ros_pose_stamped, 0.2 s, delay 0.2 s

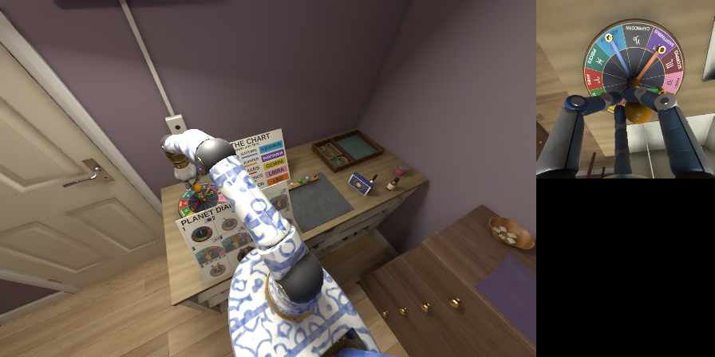R 641 159 138, 0 1 -100, -73 -69 0, 13, tips 0 -16 143, 13 -2 143, -14 -1 140. Base. Camera 9 113 809, 56 -33 -76, -50 -87 0
pose: {position: {x: 0.6411, y: 0.1587, z: 0.1380}, orientation: {x: -0.918, y: 0.395, z: 0.001, w: 0.003}}
gripper: {position: 0.0130}
thumb: {thumb_x: 0.0000, thumb_y: -0.0161, thumb_z: 0.1434}
index: {index_x: 0.0129, index_y: -0.0017, index_z: 0.1429}
middle: {middle_x: -0.0143, middle_y: -0.0013, middle_z: 0.1404}
base: {forward: 0.0000, left: 0.0000, turn_left: 0.000}

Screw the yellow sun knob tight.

pose: {position: {x: 0.6384, y: 0.1571, z: 0.1386}, orientation: {x: -0.920, y: 0.393, z: 0.002, w: 0.002}}
gripper: {position: 0.0601}
thumb: {thumb_x: 0.0000, thumb_y: -0.0329, thumb_z: 0.1466}
index: {index_x: 0.0358, index_y: 0.0213, index_z: 0.1461}
middle: {middle_x: -0.0318, middle_y: 0.0199, middle_z: 0.1470}
base: {forward: -0.0002, left: -0.0001, turn_left: 0.000}
